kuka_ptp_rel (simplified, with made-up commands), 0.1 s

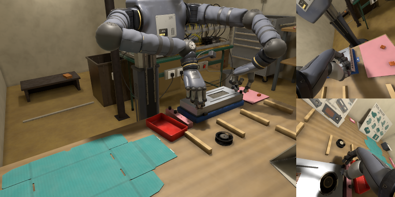R joints 87 36 -105 117 44 -87 110, 509 -135 79, -1 1 -100, 92 -38 -1, 20, tips 15 29 125, 23 65 126, 7 65 125, -10 40 66, -22 39 59. L joints 86 21 -102 63 124 -96 -124, 515 119 79, 0 -1 -100, 96 27 0, 20, tips 15 -29 124, 24 -65 126, 6 -64 125, -10 -40 66, -22 -39 59. Torso joints 724. Base. Camera 1061 -686 468, -78 46 -43, 53 85 -4

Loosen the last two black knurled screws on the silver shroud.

R: PTP_REL {A1 -0.54, A2 -3.03, A3 0.89, A4 -3.54, A5 4.06, A6 -5.30, A7 8.71}
L: PTP_REL {A1 0.56, A2 -2.15, A3 -1.12, A4 0.09, A5 -3.33, A6 -2.85, A7 -8.24}
L: GRIP(20.3)
